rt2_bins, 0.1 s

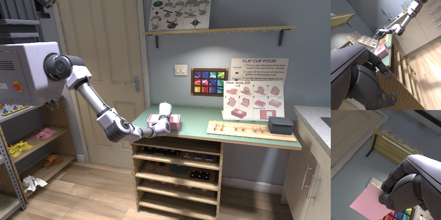R 497 -502 984, 94 17 -29, 29 5 96, 0, tips 15 42 123, 21 53 125, 5 52 125, -12 43 56, -28 40 51. L 290 195 1014, 7 -34 -94, -20 92 -35, 17, tips 15 -24 124, 22 -68 125, 5 -44 74, -11 -40 66, -27 -38 60. Base. Camera -697 -894 1448, 89 29 -36, 29 -96 -4

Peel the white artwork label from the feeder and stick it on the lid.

0 133 132 119 128 126 128 255 128 128 128 128 128 128 128 128 128 128 128 128 128 128 128 128 128 128 128 128 128 210 128 128 128 128 128 128 128 128 128 128 128 128 128 128 128 128 128 128
